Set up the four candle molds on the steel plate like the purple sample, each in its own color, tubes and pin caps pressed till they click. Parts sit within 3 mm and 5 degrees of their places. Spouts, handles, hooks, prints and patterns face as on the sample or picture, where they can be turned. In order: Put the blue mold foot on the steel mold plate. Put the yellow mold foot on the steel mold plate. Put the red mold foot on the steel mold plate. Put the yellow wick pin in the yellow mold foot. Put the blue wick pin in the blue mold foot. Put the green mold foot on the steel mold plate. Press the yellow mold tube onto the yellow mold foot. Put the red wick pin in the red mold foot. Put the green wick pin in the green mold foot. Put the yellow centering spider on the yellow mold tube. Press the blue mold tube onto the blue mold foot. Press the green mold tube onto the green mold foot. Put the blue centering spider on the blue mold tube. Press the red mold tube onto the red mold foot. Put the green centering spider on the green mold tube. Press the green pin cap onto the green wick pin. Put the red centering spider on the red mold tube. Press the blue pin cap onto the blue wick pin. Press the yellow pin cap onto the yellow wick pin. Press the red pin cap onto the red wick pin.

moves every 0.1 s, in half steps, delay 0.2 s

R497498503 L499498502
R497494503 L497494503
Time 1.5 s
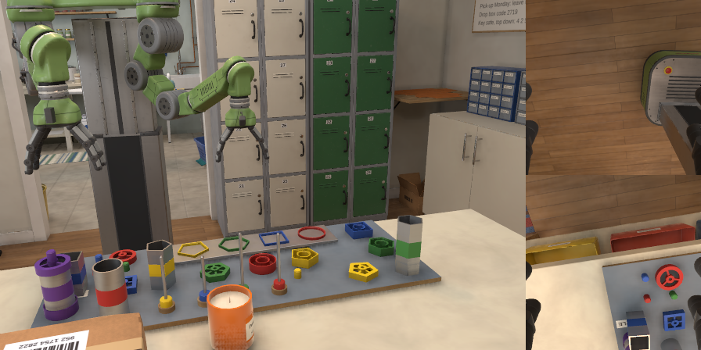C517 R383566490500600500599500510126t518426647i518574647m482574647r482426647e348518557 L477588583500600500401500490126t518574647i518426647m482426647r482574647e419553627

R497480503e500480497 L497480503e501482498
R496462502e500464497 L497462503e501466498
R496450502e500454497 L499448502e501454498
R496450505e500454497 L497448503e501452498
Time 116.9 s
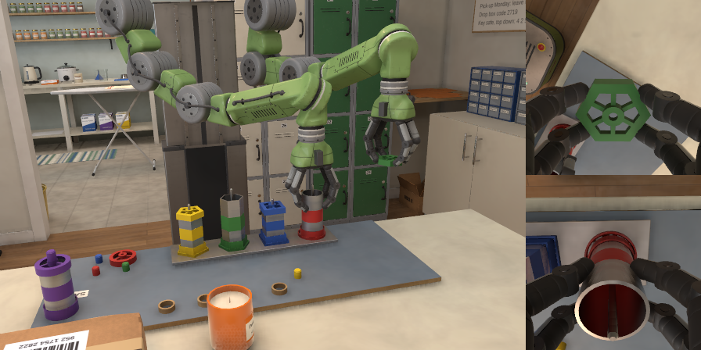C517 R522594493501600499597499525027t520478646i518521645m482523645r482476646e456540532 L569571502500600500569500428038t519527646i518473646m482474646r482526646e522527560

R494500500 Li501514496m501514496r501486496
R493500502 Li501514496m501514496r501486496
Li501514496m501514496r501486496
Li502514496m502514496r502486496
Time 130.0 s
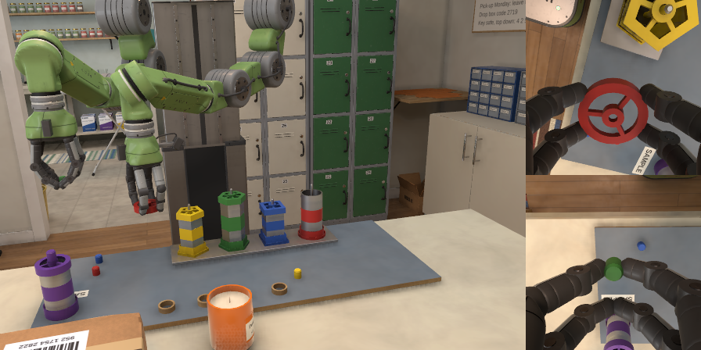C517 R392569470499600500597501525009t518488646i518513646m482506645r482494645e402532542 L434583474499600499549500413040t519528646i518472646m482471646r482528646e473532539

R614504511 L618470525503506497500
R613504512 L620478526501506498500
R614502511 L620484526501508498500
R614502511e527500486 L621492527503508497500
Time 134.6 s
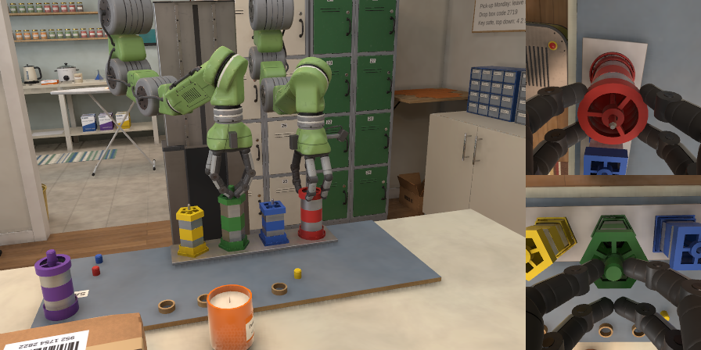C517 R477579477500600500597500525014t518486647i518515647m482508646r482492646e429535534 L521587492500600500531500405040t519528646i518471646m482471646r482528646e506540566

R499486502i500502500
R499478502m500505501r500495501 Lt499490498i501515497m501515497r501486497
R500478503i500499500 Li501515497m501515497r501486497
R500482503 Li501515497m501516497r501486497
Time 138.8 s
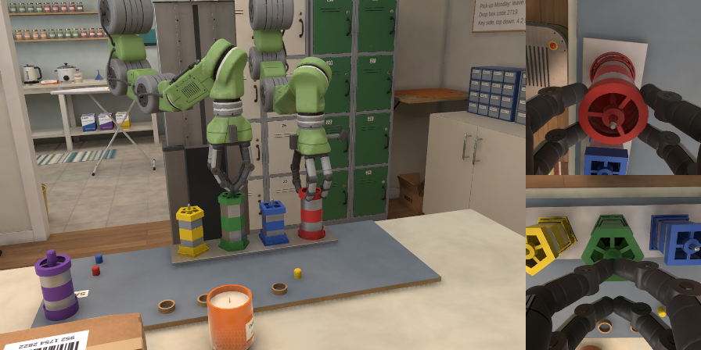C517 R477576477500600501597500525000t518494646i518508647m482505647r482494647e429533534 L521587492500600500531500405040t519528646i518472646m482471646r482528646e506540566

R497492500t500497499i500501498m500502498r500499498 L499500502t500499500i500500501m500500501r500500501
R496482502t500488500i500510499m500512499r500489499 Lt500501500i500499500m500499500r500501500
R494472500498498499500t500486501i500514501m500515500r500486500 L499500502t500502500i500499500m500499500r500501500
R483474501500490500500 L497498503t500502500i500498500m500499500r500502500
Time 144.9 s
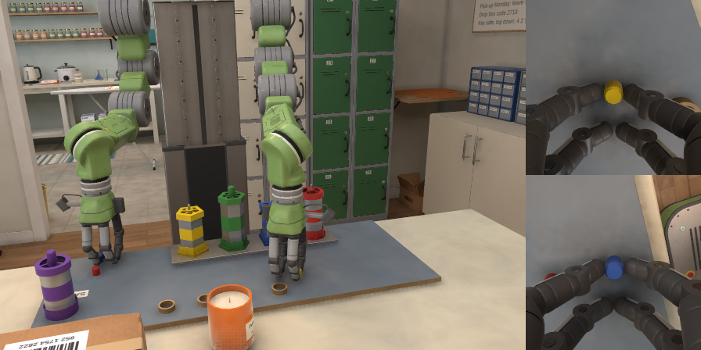C517 R407613469500600500505500600013t518487647i518516646m482507647r482493647e406545546 L506613449500600500470500405013t519514646i518485646m482493647r482509646e503535525

R529440506t500511495i500484494m500486492r500513492 L536440528t500498499i500503499m500504498r500497498
R552428513m500487493 L559436542t500494498i500509497m500510495r500492496
R577422518t500510496r500513494e512468502 L578436553500500500500t500490497i500514495m500516492r500487493e516500519
R595420518 L590436561t500490496i500514494m500516492r500486493
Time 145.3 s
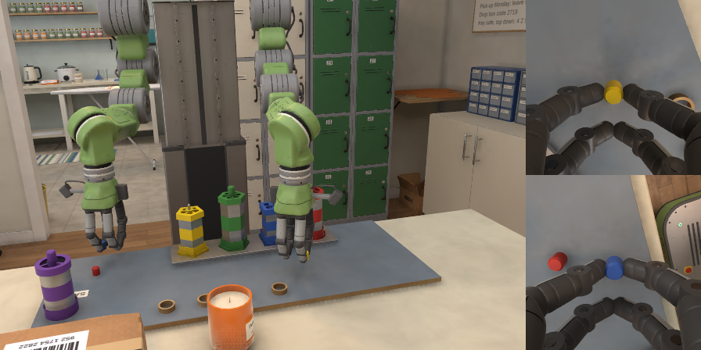C517 R411604470500600500506500600009t518489646i518514646m482505646r482494645e406542547 L511603452500600500469500405012t519514646i518486646m482495647r482508646e505535529

R607422520 L596436566
R608426521e523486483 L596440566r500486493
R608432521 L596440563
R609444520 L591446562
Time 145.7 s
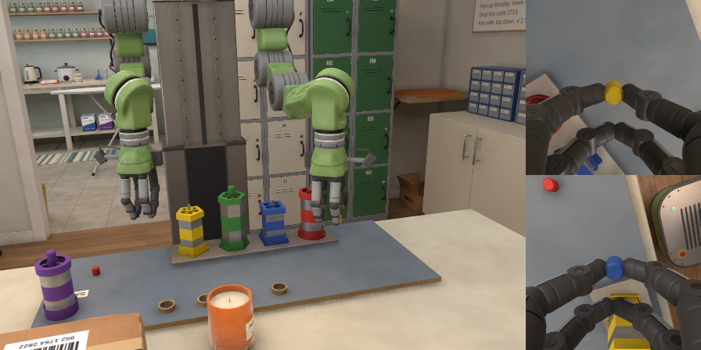C517 R432587474500600500506500600009t518489646i518514646m482505645r482494645e409536548 L530589465500600499469499405009t519512646i518487646m482496646r482507646e511535539

R608456521 L584452559
R608462521e543492471 L573458549
R608470521 L553470537
R608480521 L530480523
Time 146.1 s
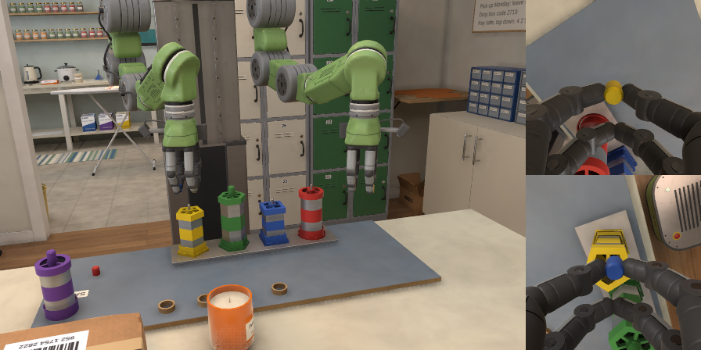C517 R455576478499600500506500600009t518489646i518514646m482505645r482494645e416533543 L549578477500600499469499405009t519512646i518487646m482496646r482507646e518531547

R605490521 L512490510
R604500520
R604512520e558498478 Le500486500
R598522521
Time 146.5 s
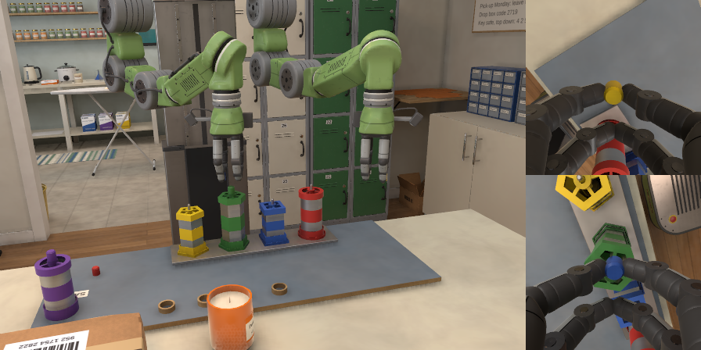C517 R476572482499600500506500600009t518489646i518514646m482505645r482494645e427531537 L555575481500600500469500405009t519512646i518487646m482496646r482507646e520528549

R584528519
R566532515
R540524508
R516518503
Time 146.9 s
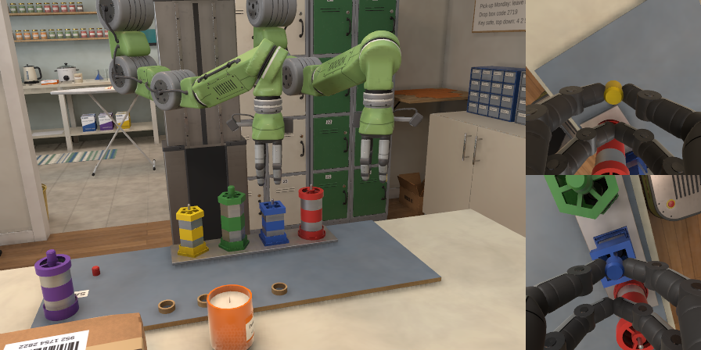C517 R499577487499600500506500600009t518489646i518514646m482505645r482494645e440531534 L555575481500600500469500405009t519512646i518487646m482496646r482507646e520526549

hold
R497502500
hold
hold
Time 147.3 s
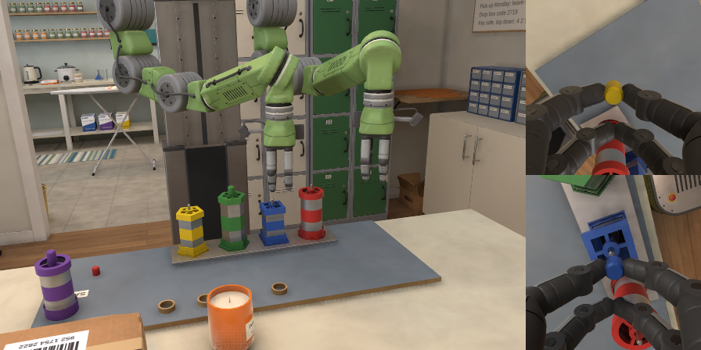C517 R503581487500600500506500600009t518489646i518514646m482505645r482494645e443533533 L555575481500600500469500405009t519512646i518487646m482496646r482507646e520526549

hold
hold
R494498500
R493498502 L496498502
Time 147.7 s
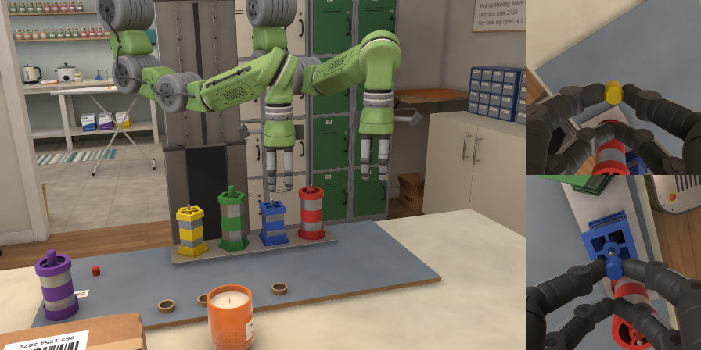C517 R504581487500600500506500600009t518489646i518514646m482505645r482494645e443533533 L555575481500600500469500405009t519512646i518487646m482496646r482507646e520526549

hold
hold
hold
R498508499
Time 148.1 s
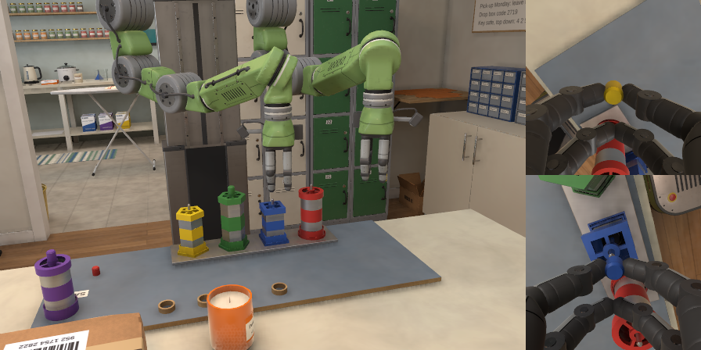C517 R503581487500600500506500600009t518489646i518514646m482505645r482494645e443533533 L555575481500600500469500405009t519512646i518487646m482496646r482507646e520526549

R498516496
R498520496
R497520500
R496518502
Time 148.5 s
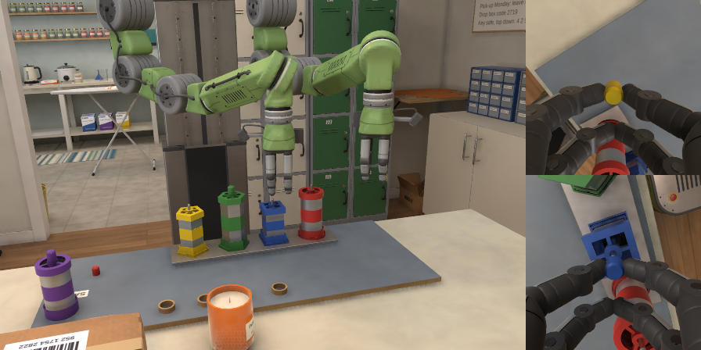C517 R503583487500600500506500600009t518489646i518514646m482505645r482494645e443534533 L555575481500600500469500405009t519512646i518487646m482496646r482507646e520526549

R496516502
R496514502
R499512502
hold
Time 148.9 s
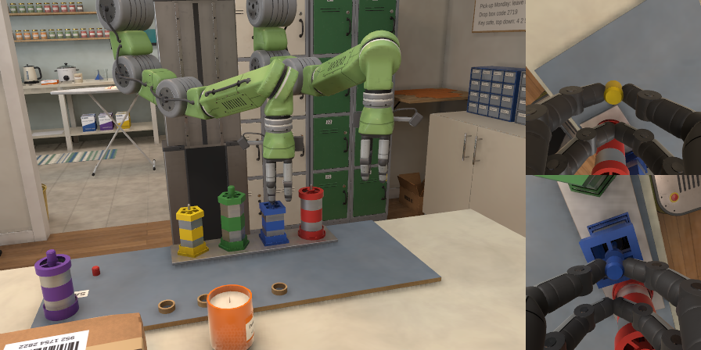C517 R503587486500600500506500600009t518489646i518514646m482505645r482494645e442536533 L555575481500600500469500405009t519512646i518487646m482496646r482507646e520526549

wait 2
Rt500507497i500489496m500490496r500510496
R496498502t500502499i500496499m500497499r500503499
R496496502t500499500i500501500m500501500r500499500
Rt500499500i500501500m500501500
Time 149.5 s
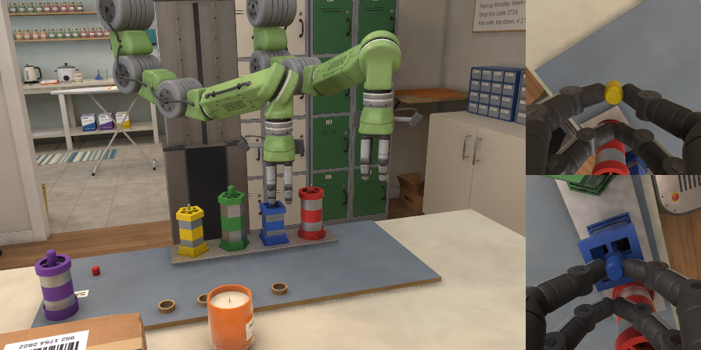C517 R503589486500600500506500600009t518489646i518514646m482505646r482494646e442536533 L555575481500600500469500405009t519512646i518487646m482496646r482507646e520526549

R499496502t500499500i500502500m500502500r500498500
R499496502t500498500i500502500r500498500
Rt500494500i500505500m500507500r500493500
R496494502i500506500m500510500r500490500
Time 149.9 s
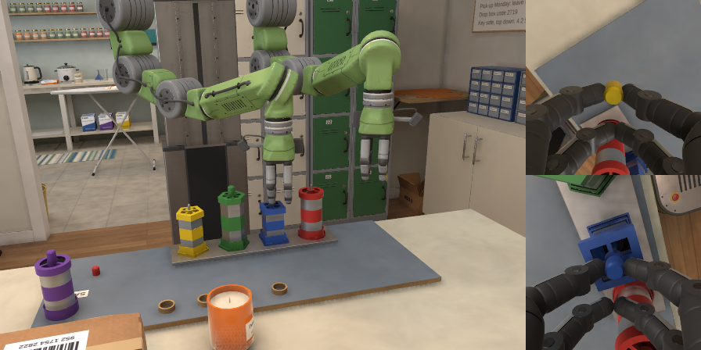C517 R503588486500600500506500600013t518487646i518516646m482507646r482492646e442536533 L555575481500600500469500405009t519512646i518487646m482496646r482507646e520526549

R497486503i500503500m500509500
R497478503i500499500m500506500
R496478505
R496482505r500498500
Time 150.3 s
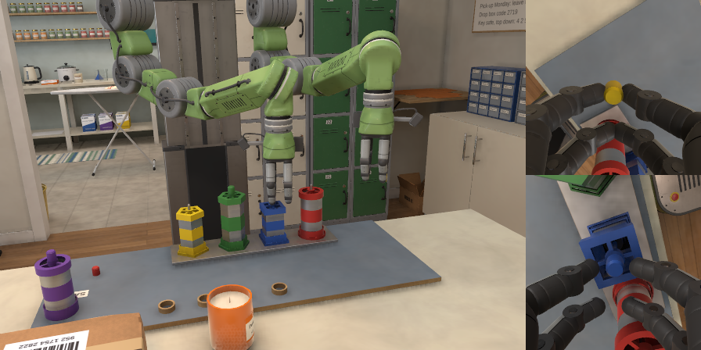C517 R503587486500600500506500600024t518481646i518521646m482516646r482484646e442536533 L555575481500600500469500405009t519512646i518487646m482496646r482507646e520526549

R497490503
hold
hold
R497498500t500503500i500498500m500498500r500502500
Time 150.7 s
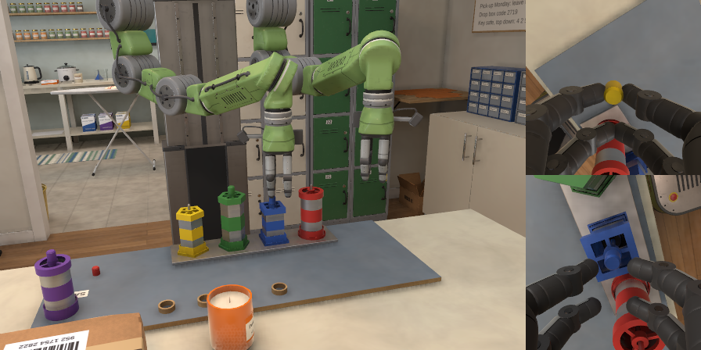C517 R503583487500600500506500600022t518481646i518519646m482519646r482481646e442534533 L555575481500600500469500405009t519512646i518487646m482496646r482507646e520526549

R497500500t500505500i500495500m500496500r500504500
hold
Rt500505500i500495500m500496500r500504500
R497500500t500505500i500495500m500496500r500504500
R497502500t500505500i500495500m500496500
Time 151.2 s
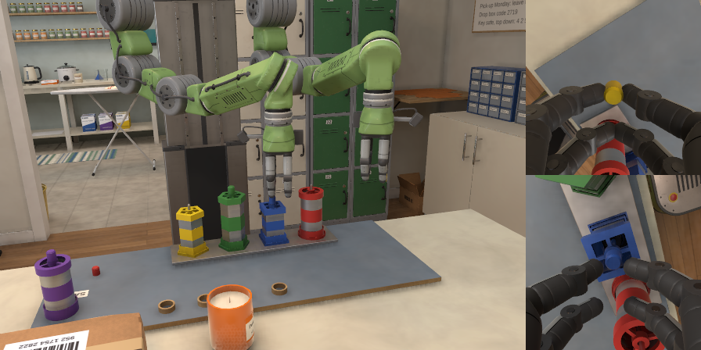C517 R503583487500600500506500600014t518485646i518516646m482516646r482483646e443534533 L555575481500600500469500405009t519512646i518487646m482496646r482507646e520526549

R497504503t500505500i500495500m500496500r500504500
R497506503t500505500i500495500m500496500r500504500
R497514503t500505500i500495500m500496500
R496518502t500503500i500499500m500496500r500504500
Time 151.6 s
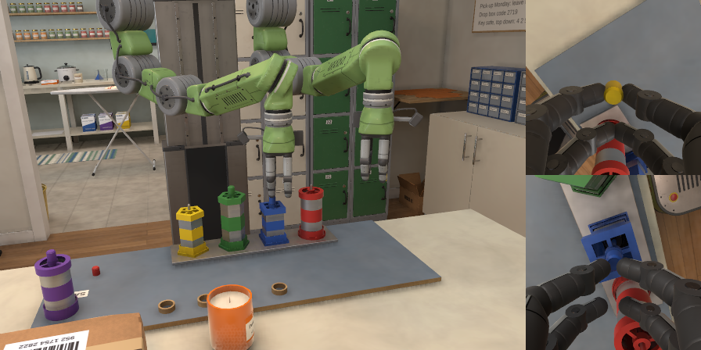C517 R503584487500600500506500600003t518491647i518510647m482511646r482487646e443535533 L555575481500600500469500405009t519512646i518487646m482496646r482507646e520526549

R493528505i500500499m500496501r500504501
R493534505m500496501r500504501
R492540503t500501500m500499500r500501500
R492542503t500504498i500492498m500494496r500506496
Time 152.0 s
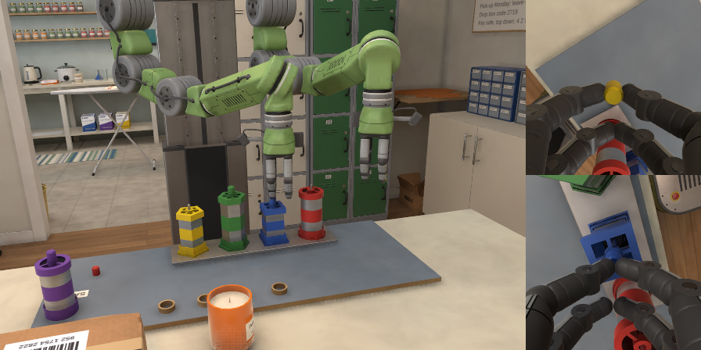C517 R503585486500600499506501600000t518495647i518510646m482507647r482492647e443535533 L554574482500600500469500405009t519512646i518487646m482496646r482507646e520526549

R490542505t500504498i500489497m500492495r500508495
Rt500505499i500487497m500491496r500509496
R490528505t500504499i500489497m500493497r500507497
R493516505
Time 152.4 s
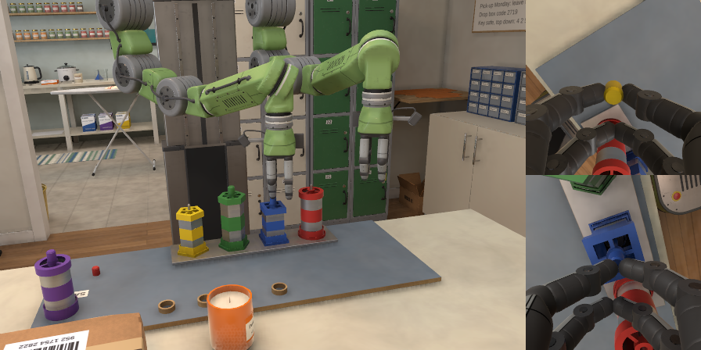C517 R504586486500600499506501600000t518496645i518512646m482505646r482493646e443535533 L554574482500600500469500405009t519512646i518487646m482496646r482507646e520526549

R495506503
R495498503t500506498i500487496m500491495r500509496
R495498503t500507498i500486495m500490495r500510495
Rt500506498i500489496m500492496r500508496
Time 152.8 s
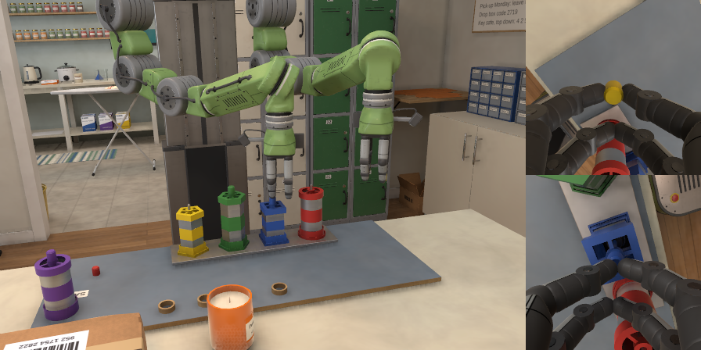C517 R503585486499600500506500600000t518496645i518511646m482505646r482493646e443535533 L555575481500600500469500405009t519512646i518487646m482496646r482507646e520527549

Rt500505498i500491497m500494497r500506497
hold
Rt500504498
R497494500t500499499i500496498m500499499r500502499
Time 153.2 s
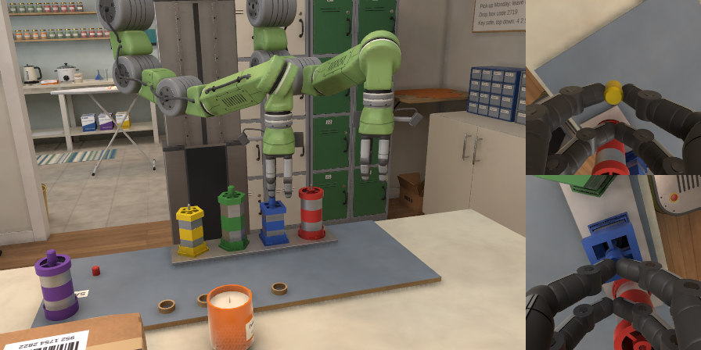C517 R503585487500600500506500600000t518496646i518509646m482505646r482493646e443535533 L555575481500600500469500405009t519512646i518487646m482496646r482507646e520526549

R497484500t500490500i500505499m500508500r500493500 L494498500
R491474498t500484501i500512501m500514501r500487501 L486496501
R482468493i500512501m500514501r500487501 L472494502
R462462480i500508501 L443494502
